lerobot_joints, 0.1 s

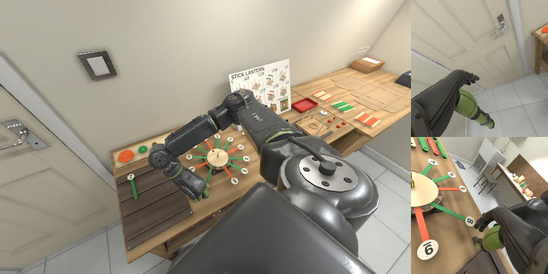R joints 74 36 -105 108 101 -97 -130, 278 -183 30, -5 -3 -100, -91 -40 6, 18, tips 15 30 125, 24 63 125, 7 63 125, -10 40 66, -21 39 59. L joints -24 73 69 114 86 -100 8, 325 494 344, 0 0 -100, -100 0 0, 96, tips 15 12 123, 21 -106 124, 4 -106 125, -13 -107 122, -28 -104 102. Torso joints 445. Base. Head -41 48. Camera 81 -50 606, 50 -44 -74, -66 -75 0
{"right_j1.pos": 74.0, "right_j2.pos": 35.7, "right_j3.pos": -105.0, "right_j4.pos": 107.7, "right_j5.pos": 100.8, "right_j6.pos": -97.1, "right_j7.pos": -129.7, "right_grip.pos": 19, "right_thumb_x.pos": 14.9, "right_thumb_y.pos": 30.1, "right_thumb_z.pos": 124.5, "right_index_x.pos": 23.9, "right_index_y.pos": 62.9, "right_index_z.pos": 125.2, "right_middle_x.pos": 6.5, "right_middle_y.pos": 63.4, "right_middle_z.pos": 125.4, "right_ring_x.pos": -9.9, "right_ring_y.pos": 40.1, "right_ring_z.pos": 66.0, "right_little_x.pos": -21.4, "right_little_y.pos": 38.9, "right_little_z.pos": 59.4, "left_j1.pos": -24.2, "left_j2.pos": 73.5, "left_j3.pos": 69.3, "left_j4.pos": 113.6, "left_j5.pos": 85.6, "left_j6.pos": -99.7, "left_j7.pos": 8.1, "left_grip.pos": 100, "left_thumb_x.pos": 15.0, "left_thumb_y.pos": 12.0, "left_thumb_z.pos": 123.1, "left_index_x.pos": 21.1, "left_index_y.pos": -105.6, "left_index_z.pos": 124.2, "left_middle_x.pos": 4.0, "left_middle_y.pos": -106.2, "left_middle_z.pos": 125.3, "left_ring_x.pos": -12.6, "left_ring_y.pos": -106.9, "left_ring_z.pos": 121.5, "left_little_x.pos": -28.2, "left_little_y.pos": -104.4, "left_little_z.pos": 102.2, "t1.pos": 444.9, "forward.pos": 0.0, "left.pos": 0.0, "turn_left.pos": 0.0, "pan.pos": -41.1, "tilt.pos": 47.9}

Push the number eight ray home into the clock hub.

{"right_j1.pos": 74.4, "right_j2.pos": 36.2, "right_j3.pos": -105.0, "right_j4.pos": 108.3, "right_j5.pos": 100.8, "right_j6.pos": -97.7, "right_j7.pos": -130.0, "right_grip.pos": 18, "right_thumb_x.pos": 14.8, "right_thumb_y.pos": 30.5, "right_thumb_z.pos": 123.8, "right_index_x.pos": 24.0, "right_index_y.pos": 63.1, "right_index_z.pos": 125.3, "right_middle_x.pos": 6.7, "right_middle_y.pos": 63.4, "right_middle_z.pos": 125.2, "right_ring_x.pos": -10.0, "right_ring_y.pos": 40.1, "right_ring_z.pos": 66.1, "right_little_x.pos": -21.1, "right_little_y.pos": 38.9, "right_little_z.pos": 59.5, "left_j1.pos": -24.2, "left_j2.pos": 73.5, "left_j3.pos": 69.3, "left_j4.pos": 113.6, "left_j5.pos": 85.6, "left_j6.pos": -99.6, "left_j7.pos": 8.1, "left_grip.pos": 100, "left_thumb_x.pos": 15.0, "left_thumb_y.pos": 12.0, "left_thumb_z.pos": 123.1, "left_index_x.pos": 21.1, "left_index_y.pos": -105.6, "left_index_z.pos": 124.2, "left_middle_x.pos": 4.0, "left_middle_y.pos": -106.2, "left_middle_z.pos": 125.3, "left_ring_x.pos": -12.6, "left_ring_y.pos": -106.9, "left_ring_z.pos": 121.5, "left_little_x.pos": -28.2, "left_little_y.pos": -104.4, "left_little_z.pos": 102.2, "t1.pos": 444.9, "forward.pos": 0.0, "left.pos": 0.0, "turn_left.pos": 0.0, "pan.pos": -41.0, "tilt.pos": 47.9}
